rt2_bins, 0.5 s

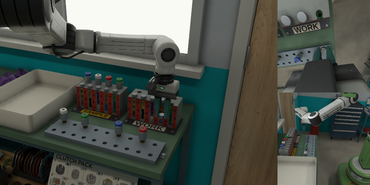R 753 -166 913, 0 0 -100, 0 -100 0, 20. Base. Camera -131 -412 1434, 84 32 -44, 36 -93 2

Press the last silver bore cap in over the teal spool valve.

0 198 124 150 128 129 128 227 128 128 128
